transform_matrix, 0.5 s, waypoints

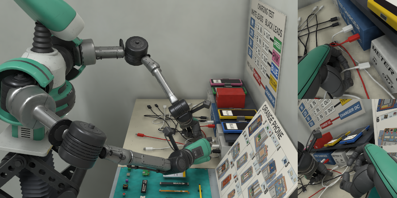R 570 -12 87, -7 93 -37, 95 18 27, 6, tips 17 31 106, 18 62 108, 6 43 74, -10 40 66, -21 39 60. L 600 172 -4, 38 -9 -92, -4 -100 8, 0, tips 18 -39 107, 20 -53 108, 6 -43 74, -10 -40 66, -21 -39 60. Base. Camera 504 -1185 714, -8 93 -36, 100 8 -2
right matrix: -0.315 0.946 -0.074 0.570 0.332 0.183 0.925 -0.012 0.889 0.267 -0.372 0.087; gripper: 0.006; thumb: 0.017 0.031 0.106; index: 0.018 0.062 0.108; middle: 0.006 0.043 0.074; ring: -0.010 0.040 0.066; little: -0.021 0.039 0.060
left matrix: 0.925 -0.038 0.377 0.600 -0.004 -0.996 -0.089 0.172 0.379 0.080 -0.922 -0.004; gripper: 0.000; thumb: 0.018 -0.039 0.107; index: 0.020 -0.053 0.108; middle: 0.006 -0.043 0.074; ring: -0.010 -0.040 0.066; little: -0.021 -0.039 0.060
base: 0.000 0.000 0.000

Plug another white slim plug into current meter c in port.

right matrix: -0.314 0.946 -0.074 0.571 0.332 0.183 0.925 -0.012 0.889 0.266 -0.372 0.087; gripper: 0.007; middle: 0.006 0.043 0.075
left matrix: 0.926 -0.038 0.375 0.600 -0.005 -0.996 -0.091 0.172 0.377 0.082 -0.923 -0.006; gripper: 0.001; thumb: 0.019 -0.049 0.101; index: 0.021 -0.044 0.102; middle: 0.006 -0.043 0.070; ring: -0.010 -0.040 0.062; little: -0.021 -0.039 0.056
